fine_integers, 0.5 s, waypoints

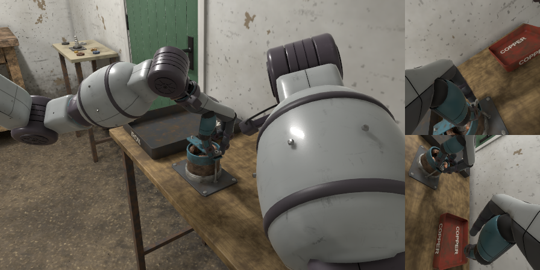R 683 -229 208, 41 -28 -87, 55 83 0, 10, tips 21 36 153, 23 79 155, 9 55 93. L 652 19 112, 0 -1 -100, -100 6 0, 1, tips 21 -42 153, 24 -73 155, 9 -54 90. Camera 194 -507 532, 54 69 -48, 79 -61 1
68275,-22907,20830,7628,25272,-2083,1035,2139,3630,15310,2315,7937,15507,855,5473,9312,65174,1851,11218,21485,-22826,180,110,2114,-4182,15327,2405,-7276,15527,895,-5388,9002

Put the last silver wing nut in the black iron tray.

68255,-22907,20857,7626,25269,-2082,1053,2143,3608,15312,2289,7962,15505,852,5428,9354,65147,1882,13509,21486,-22826,182,0,2313,-5482,14927,2628,-5986,15137,897,-5399,8361
